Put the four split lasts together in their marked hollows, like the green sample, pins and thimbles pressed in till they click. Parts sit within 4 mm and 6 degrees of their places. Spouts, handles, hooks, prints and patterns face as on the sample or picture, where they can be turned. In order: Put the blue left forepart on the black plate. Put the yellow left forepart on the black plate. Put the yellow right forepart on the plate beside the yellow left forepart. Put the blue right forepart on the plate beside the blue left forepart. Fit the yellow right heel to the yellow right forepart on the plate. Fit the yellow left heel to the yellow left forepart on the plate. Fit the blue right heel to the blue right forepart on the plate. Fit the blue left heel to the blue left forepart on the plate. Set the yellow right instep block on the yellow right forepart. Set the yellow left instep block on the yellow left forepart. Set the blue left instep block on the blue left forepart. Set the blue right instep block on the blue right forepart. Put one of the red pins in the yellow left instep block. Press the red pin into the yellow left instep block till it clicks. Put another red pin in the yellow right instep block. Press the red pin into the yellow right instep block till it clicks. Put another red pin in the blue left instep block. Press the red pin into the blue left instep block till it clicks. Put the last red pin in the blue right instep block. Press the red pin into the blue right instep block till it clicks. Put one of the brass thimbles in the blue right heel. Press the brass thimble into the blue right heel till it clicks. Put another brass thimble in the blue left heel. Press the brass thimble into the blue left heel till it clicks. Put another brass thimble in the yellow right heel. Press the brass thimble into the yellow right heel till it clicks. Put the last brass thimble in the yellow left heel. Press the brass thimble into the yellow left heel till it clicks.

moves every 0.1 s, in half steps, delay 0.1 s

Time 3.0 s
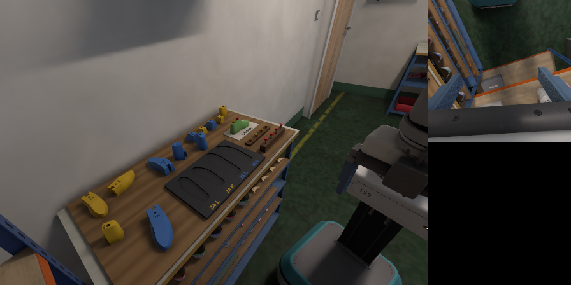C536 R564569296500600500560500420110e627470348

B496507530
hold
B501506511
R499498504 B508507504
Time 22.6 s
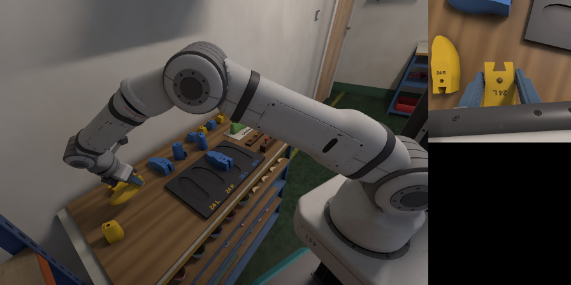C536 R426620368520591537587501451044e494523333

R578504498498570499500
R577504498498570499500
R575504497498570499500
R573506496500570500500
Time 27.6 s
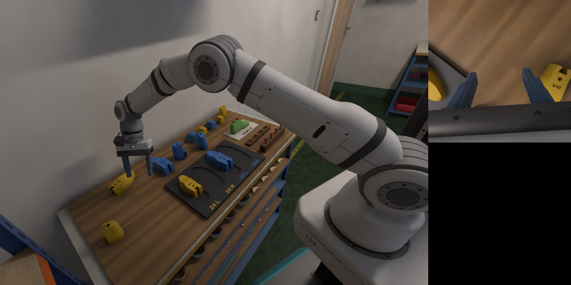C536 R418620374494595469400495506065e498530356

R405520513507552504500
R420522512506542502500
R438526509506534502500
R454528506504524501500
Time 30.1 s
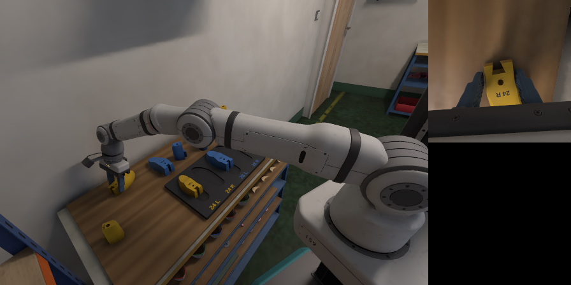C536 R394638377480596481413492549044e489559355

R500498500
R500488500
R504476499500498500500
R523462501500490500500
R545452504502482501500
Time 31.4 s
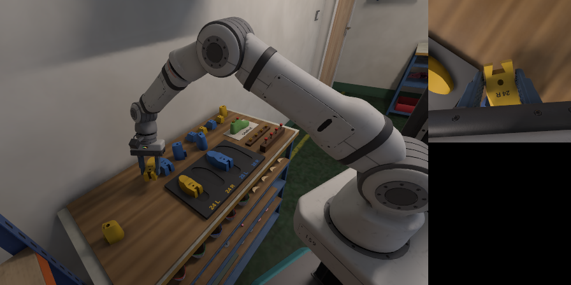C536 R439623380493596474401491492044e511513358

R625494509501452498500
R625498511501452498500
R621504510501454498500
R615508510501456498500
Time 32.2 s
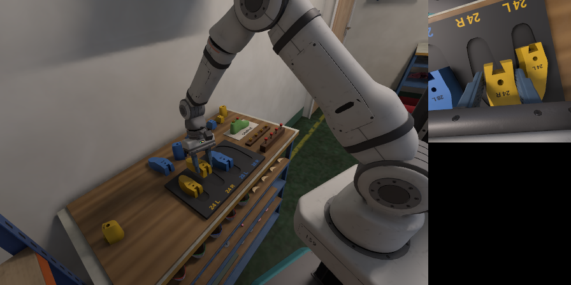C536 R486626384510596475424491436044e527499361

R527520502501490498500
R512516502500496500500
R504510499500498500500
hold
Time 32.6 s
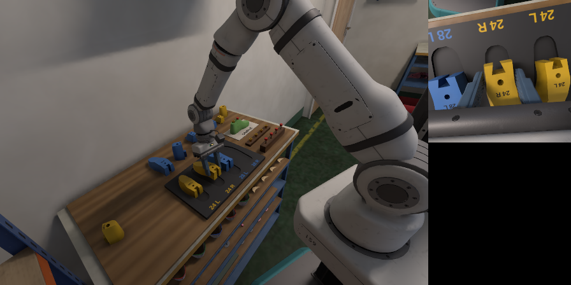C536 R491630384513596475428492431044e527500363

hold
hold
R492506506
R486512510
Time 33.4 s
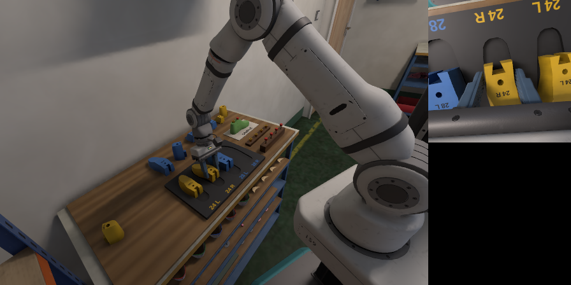C536 R489635386513596475429492431044e524504365

R497508501
R497506501
R497504503
R496502505
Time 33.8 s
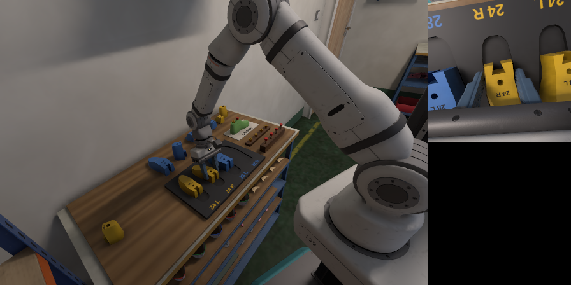C536 R488636386513596476429492431044e523506366

hold
hold
hold
R500500500502500501527
hold
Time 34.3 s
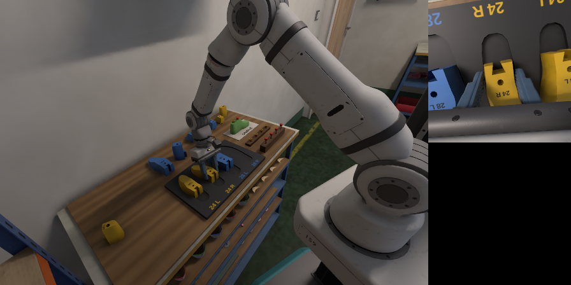C536 R488636387513596476428492431047e523506366

hold
R500496500
R500490500
R498480499
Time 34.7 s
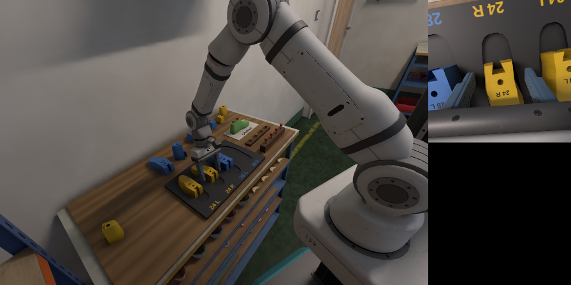C536 R488635387513596476428492431071e523505365

R493466502
R484456505501500503500
R460458514505500504500
R431466524509500505500
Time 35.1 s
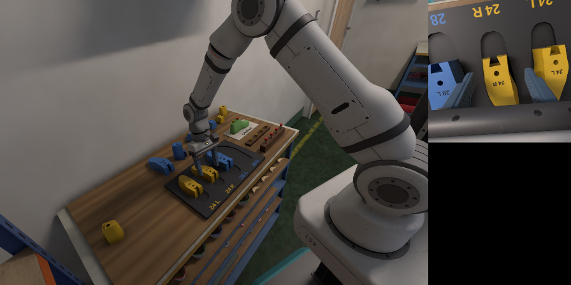C536 R483627388511597478429492430071e525502363

R405474532513500506500
R391482536516500507500
R389492537516500507500
R391498536516500509500
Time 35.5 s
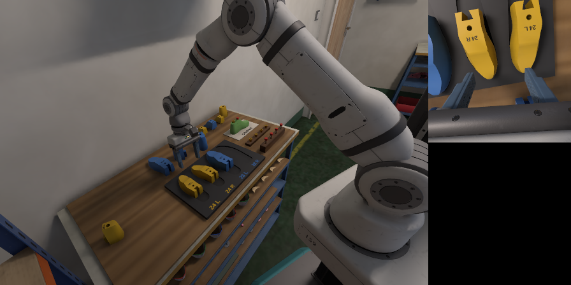C536 R461623395506599489429497430071e517508361

R403506534514500509500
R415510529513500506500
R434518523511500506500
R451522516509500505500
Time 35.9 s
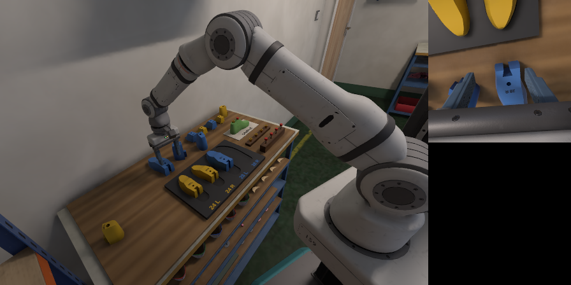C536 R443625401502600498429500430071e509518362

R474520510
R488516505
R497510501501500503500
R500502500
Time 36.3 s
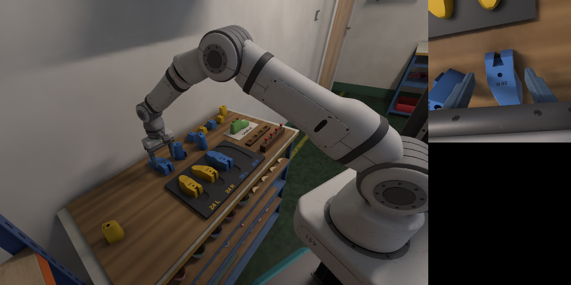C536 R439629403500600500429500430071e506522362

hold
hold
R500512500
R500524500
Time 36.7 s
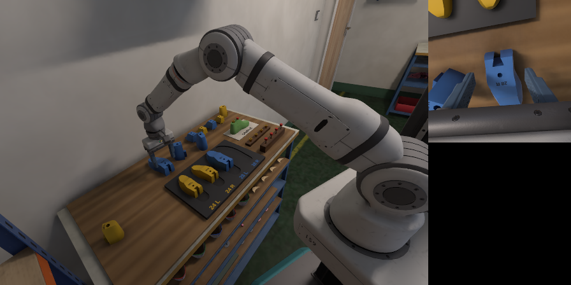C536 R439629403500600500429500429071e506522362

R500536500
R500542500
R501536498
R500524500
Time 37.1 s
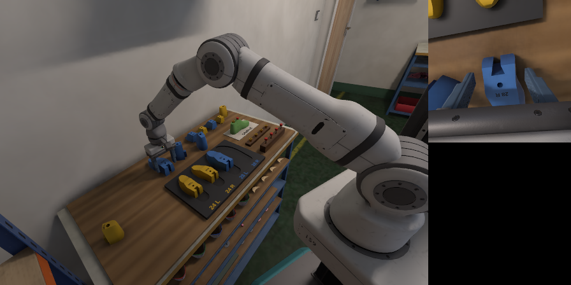C536 R439637403500600500429500429071e504526363

hold
hold
hold
hold
R500500500500500500464
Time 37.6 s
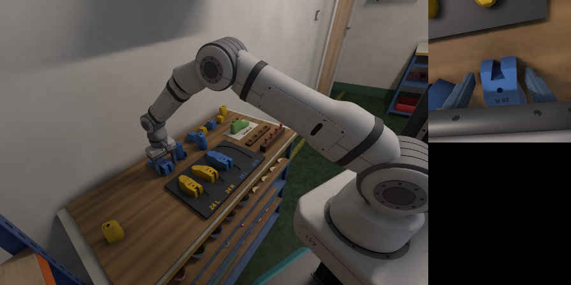C536 R439639403500600500429500429071e504527364

hold
hold
hold
hold
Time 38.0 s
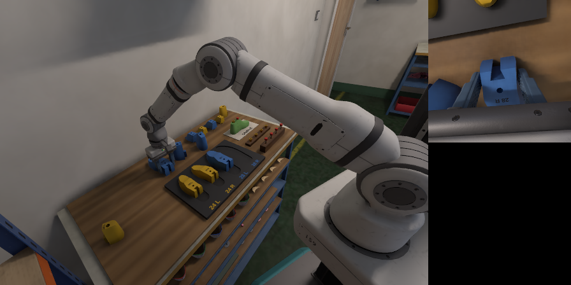C536 R439639403500600500429500429051e504527364

hold
R500498500
R500488500
R502474501
R504450501500500500500
R512430502
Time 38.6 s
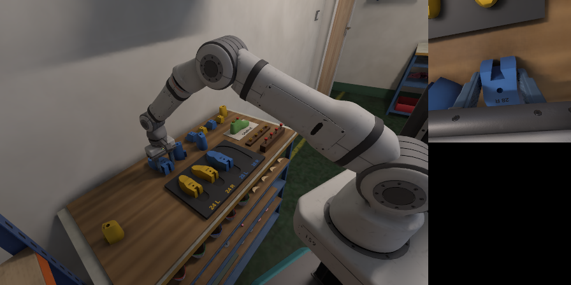C536 R439635403500600500429500429051e505524363

R534412507
R558408510
R584422515
R601442518
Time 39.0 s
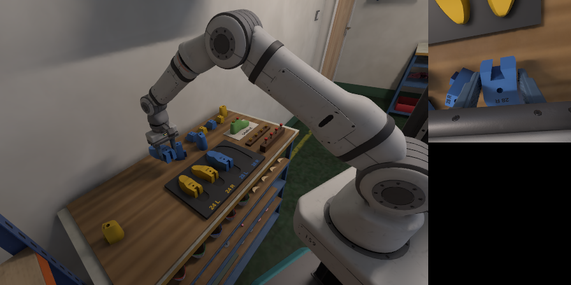C536 R448618404500600500429500429051e516509361

R611466519
R617482521
R620498520
R618508519
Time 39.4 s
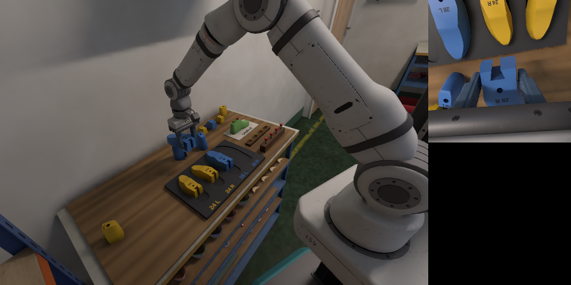C536 R472612409500600500429500429051e531496361

R617518521500498500500
R615526521
R611534519
R606540518
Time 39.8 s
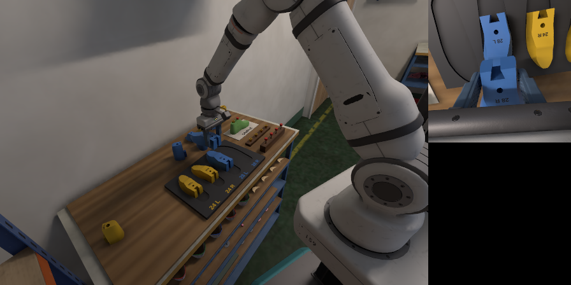C536 R497616413500600499430499429051e541492365

R594546516
R578548513
R556544508
R538540506
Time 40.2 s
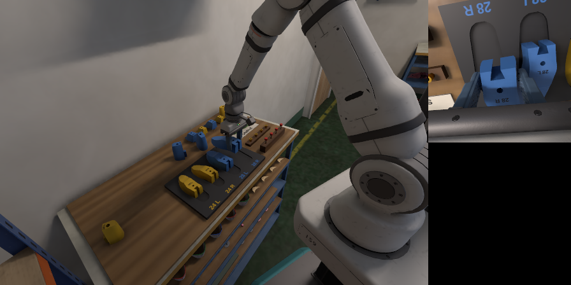C536 R516627416500600499430499429051e547494372

R520530502
R508520501502500501500
R502508501
hold
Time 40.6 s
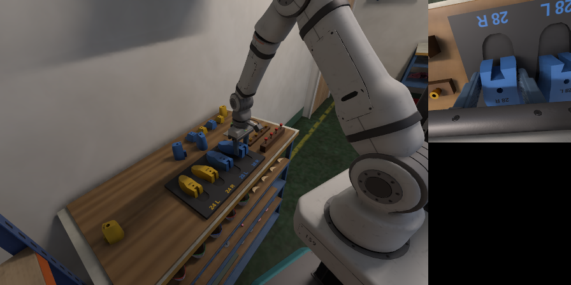C536 R520633417500600500430500429051e546496375

hold
hold
R495500503
R491504508
R489508509
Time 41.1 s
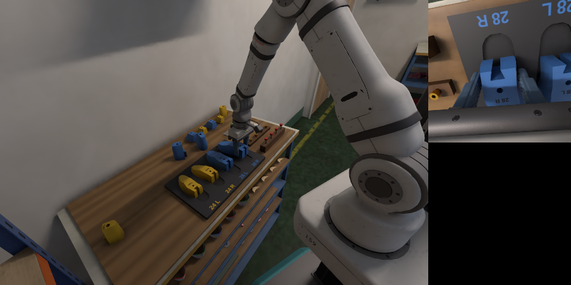C536 R519633418500600500430500429051e546497375

R489510507502500501500
R494510504
R497510501
R499508502
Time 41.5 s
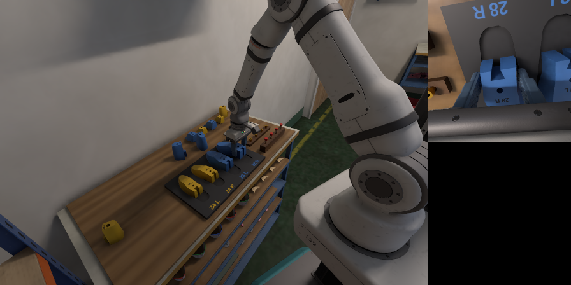C536 R518636419500600501430500429051e544499377

R497506501
R497504503
R495502503
hold
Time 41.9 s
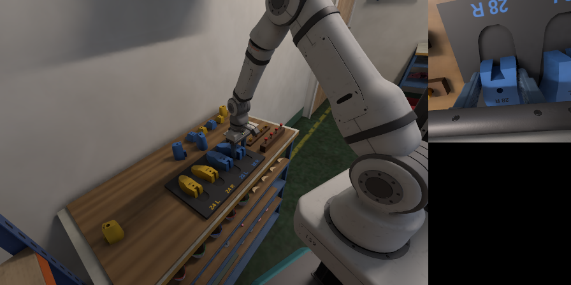C536 R517637420500600501430500429051e544500378

hold
hold
R500500500500500500511
R500498500
hold
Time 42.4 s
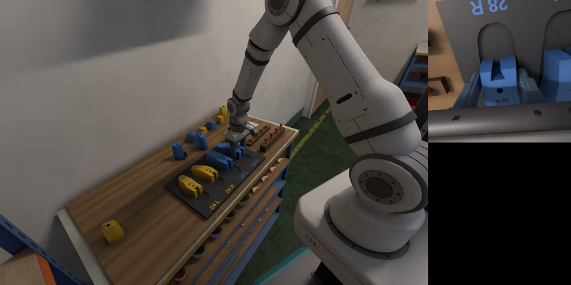C536 R517637420500600501430500429055e544500378

R500496500
R500488500
R500476500
R499460504
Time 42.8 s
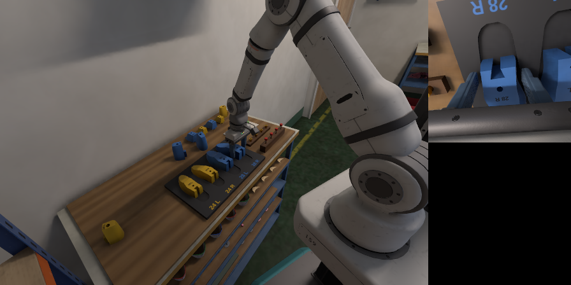C536 R517635420500600501430500429062e544499376

R498450512501500503500
R494452538504502506500
R490458568506504506500
R486464601510508509500
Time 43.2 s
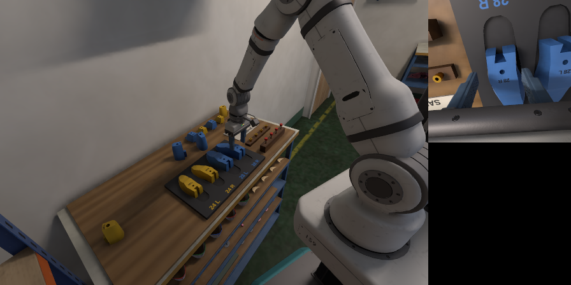C536 R516625425497600503429500430062e548495374

R482470620513508513500
R483476629515508513500
R481480630517508512500
R481484630517508512500
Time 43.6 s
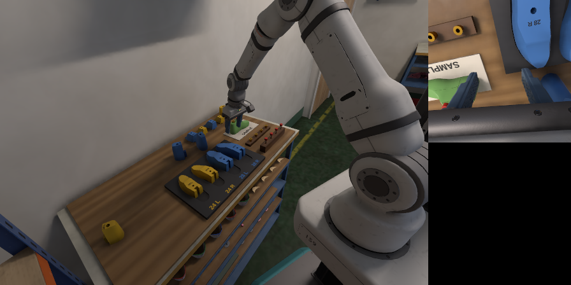C536 R512619451489599512425500434062e550502382

R483486631517508514500
R482490633517508514500
R482492633517508512500
R481496630517508512500
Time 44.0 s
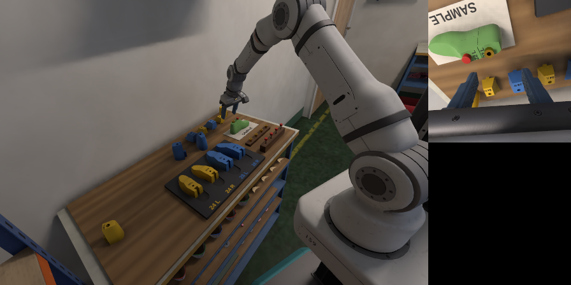C536 R508616479481595524421500438062e550514393

R481500629519510513500
R484506619518508510500
R485510604516506509500
R487514584512506508500
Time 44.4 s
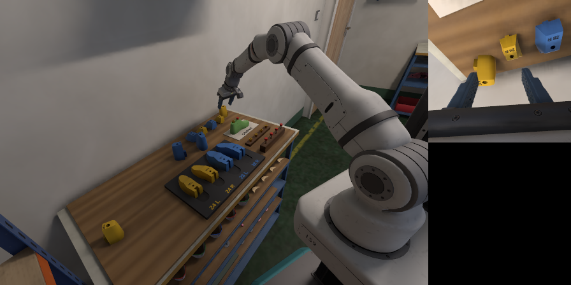C536 R504616505476590536418500443062e549533404

R492518565509504505500
R494520538507502504500
R496518518
R498508506
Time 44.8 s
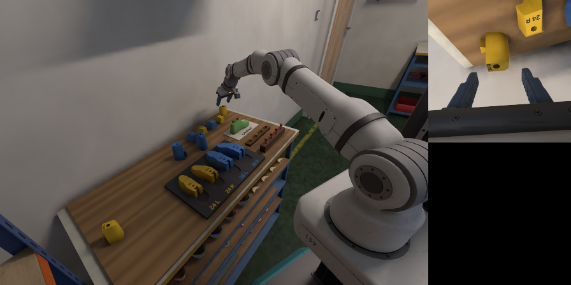C536 R503620517473587541416500445062e549546408

hold
hold
hold
R497510501
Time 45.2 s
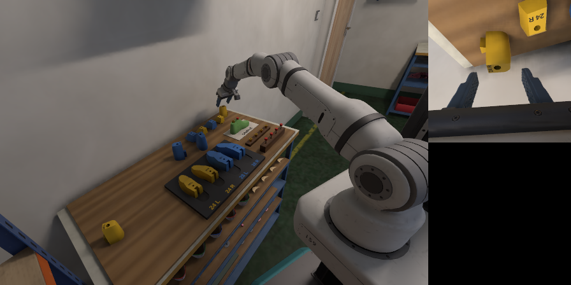C536 R503621517473587542416500445062e549546408

R495522503500498500500
R495536503
R497540501
R500534500
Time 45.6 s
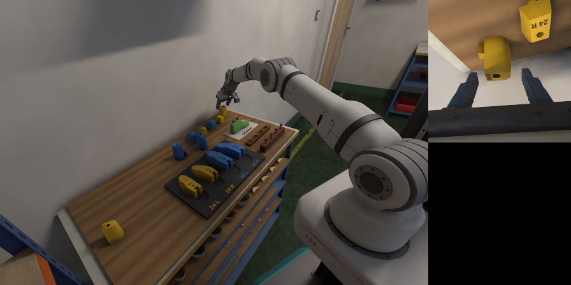C536 R502627518472587542417500444062e549552409

R500522500
hold
hold
R501500498
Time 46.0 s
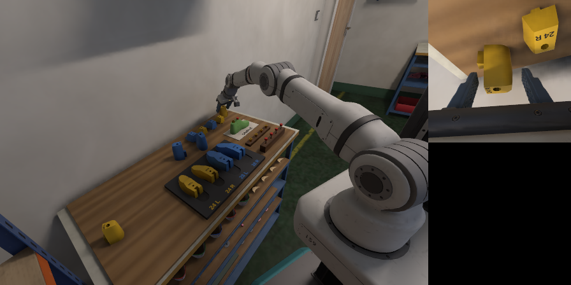C536 R502630518472587542417500444062e548554410

hold
R500500500
hold
R500500500500500500461
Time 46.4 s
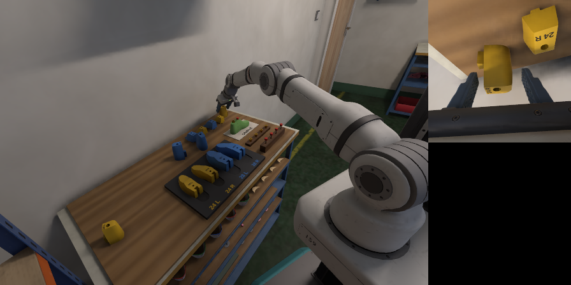C536 R502630518472587542417500444062e549553410

hold
hold
hold
hold
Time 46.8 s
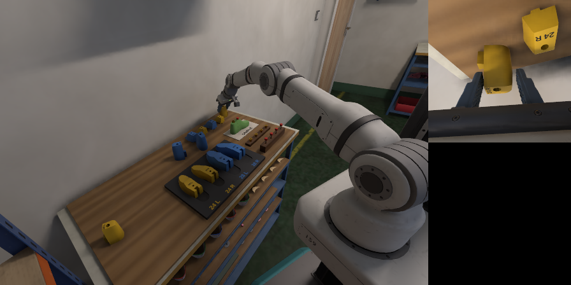C536 R502630518472587542417500444038e549553410

hold
R500498500
R500488500
R499474497500498500500
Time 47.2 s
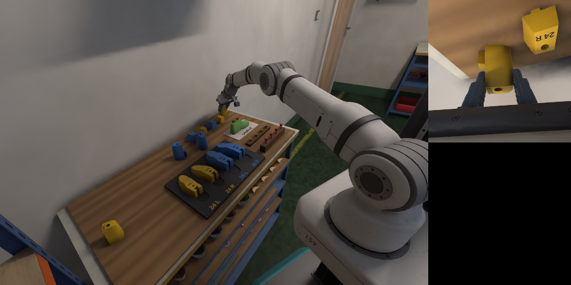C536 R502630518472587542417500444036e549553410

R498452487500494500500
R497434472500488500500
R494428441500478500500
R493434412501468498500
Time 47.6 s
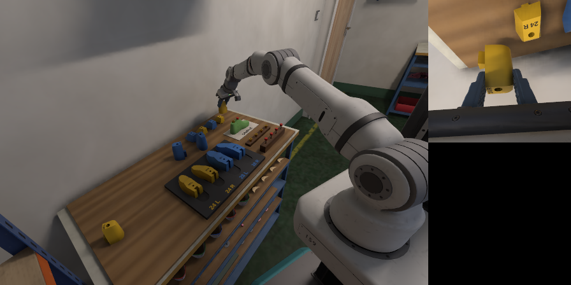C536 R501618511468586539423500437036e550537406

R491446392501458498500
R490460381498454499500
R490472375498452499500
R490478370498450499500
